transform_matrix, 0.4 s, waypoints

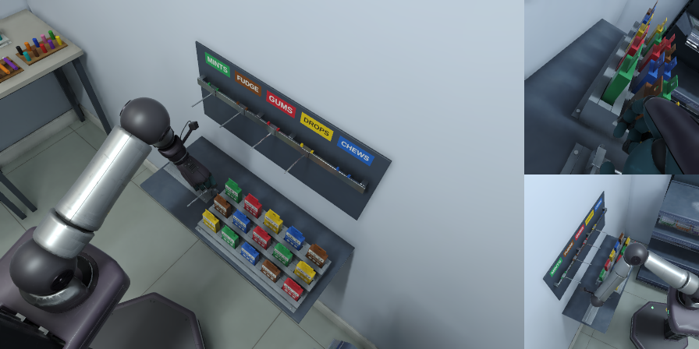R 554 -51 84, 17 -5 -98, -26 -97 0, 18, tips 17 24 106, 17 70 108, 6 44 74, -10 40 66, -22 39 59. Base. Camera 6 -471 1144, 52 20 -83, 42 -91 4
matrix: 0.950 -0.262 0.170 0.554 -0.258 -0.965 -0.048 -0.051 0.177 0.001 -0.984 0.084; gripper: 0.018; thumb: 0.017 0.024 0.106; index: 0.017 0.070 0.108; middle: 0.006 0.044 0.074; ring: -0.010 0.040 0.066; little: -0.022 0.039 0.059
base: 0.000 0.000 0.000

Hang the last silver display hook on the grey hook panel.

matrix: 0.951 -0.259 0.167 0.555 -0.255 -0.966 -0.045 -0.053 0.173 0.000 -0.985 0.046; index: 0.017 0.070 0.107; ring: -0.010 0.040 0.065; little: -0.021 0.039 0.059
